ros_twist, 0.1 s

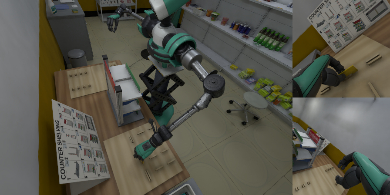R 303 -351 1092, 34 41 -85, 75 43 50, 25, tips 15 27 124, 24 66 126, 6 67 125, -10 40 66, -22 39 60. L 455 550 787, 10 1 -100, -99 -3 -10, 0, tips 15 -41 124, 23 -54 125, 6 -53 125, -10 -40 60, -21 -40 55. Base. Camera 602 773 1582, -35 -56 -75, -89 44 9

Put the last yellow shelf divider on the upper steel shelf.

right_twist: {linear: {x: 0.000, y: 0.000, z: 0.000}, angular: {x: 0.00, y: 0.00, z: 0.00}}
right_gripper: {position: 0.024}
right_thumb: {thumb_x: 0.000, thumb_y: 0.000, thumb_z: 0.000}
right_index: {index_x: 0.000, index_y: 0.000, index_z: 0.000}
right_middle: {middle_x: 0.000, middle_y: 0.000, middle_z: 0.000}
right_ring: {ring_x: 0.000, ring_y: 0.000, ring_z: 0.000}
right_little: {little_x: 0.000, little_y: 0.000, little_z: 0.000}
left_twist: {linear: {x: 0.001, y: 0.000, z: 0.066}, angular: {x: 0.00, y: 0.00, z: 0.00}}
left_gripper: {position: 0.000}
left_thumb: {thumb_x: 0.000, thumb_y: 0.000, thumb_z: 0.000}
left_index: {index_x: 0.000, index_y: 0.000, index_z: 0.000}
left_middle: {middle_x: 0.000, middle_y: 0.000, middle_z: 0.000}
left_ring: {ring_x: 0.000, ring_y: 0.000, ring_z: 0.000}
left_little: {little_x: 0.000, little_y: 0.000, little_z: 0.000}
cmd_vel: {linear: {x: 0.000, y: 0.000}, angular: {z: 0.00}}
